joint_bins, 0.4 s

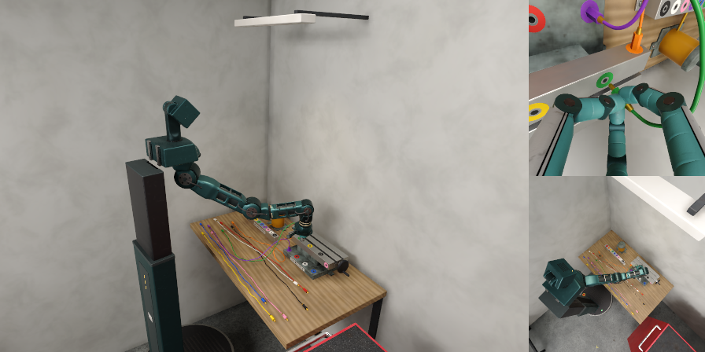R joints 38 54 45 4 -99 -90, 586 -261 989, 42 55 -72, 44 57 70, 0, tips 0 1 144, 9 5 150, -9 5 150. Torso joints 734. Base. Camera -559 -1320 1940, 59 71 -37, 77 -64 2

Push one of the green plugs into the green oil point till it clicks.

127 129 122 126 133 129 75 128 128 128 128 128 128 128 128 128 128 128 128 128
